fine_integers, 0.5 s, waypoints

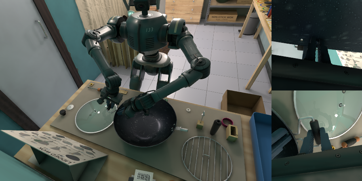R 529 -48 109, 1 -32 -95, 1 -95 32, 17. L 546 22 94, 11 -78 -62, 99 8 8, 7. Base. Camera 951 367 748, -63 -35 -69, -39 91 -10
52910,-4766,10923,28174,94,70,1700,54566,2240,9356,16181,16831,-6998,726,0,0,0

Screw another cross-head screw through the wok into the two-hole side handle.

52862,-4604,11035,28199,0,-95,20,54983,2159,9255,20313,6349,33,514,1,16,0
